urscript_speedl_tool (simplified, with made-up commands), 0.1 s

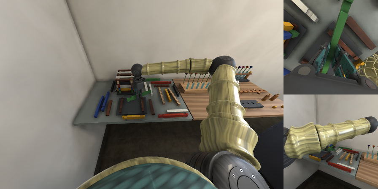R -30 531 602, 0 100 1, 50 0 -87, 16. Base. Head -26 41. Camera 622, 0 66 75, 100 0 0

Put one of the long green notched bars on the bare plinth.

speedl(in_tool([-0.085, -0.065, 0.011, -0.01, -0.07, 0.63]), a=5)
rq_move(235)
set_base([0.000, 0.000, 0.00])
set_head([0.00, 0.00])
